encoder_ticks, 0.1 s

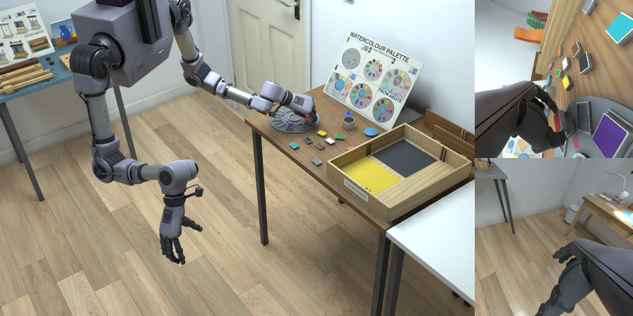R joints 1 13 107 -11 -97 96, 439 -401 128, 25 23 -94, -2 -97 -24, 96, tips 15 -12 123, 26 105 124, 5 106 125, -16 106 122, -40 102 103. L joints -8 18 85 -29 -35 15, 455 486 41, 12 58 -81, -99 4 -12, 19, tips 15 -22 124, 22 -68 125, 5 -45 65, -12 -42 58, -28 -39 53. Torso joints 634. Base. Camera 1190 -1264 1307, -43 67 -61, 87 48 -8
2064,2193,3264,1921,947,3137,96,15,-12,123,26,105,124,5,106,125,-16,106,122,-40,102,103,1958,2249,3011,1723,1644,2215,19,15,-22,124,22,-68,125,5,-45,65,-12,-42,58,-28,-39,53,634,0,0,2048

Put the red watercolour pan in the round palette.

2064,2194,3264,1921,946,3137,96,15,-12,123,26,105,124,5,106,125,-16,106,122,-40,102,103,1961,2246,3004,1713,1644,2225,4,16,-30,123,21,-60,124,5,-45,65,-11,-41,58,-27,-39,53,634,0,0,2048
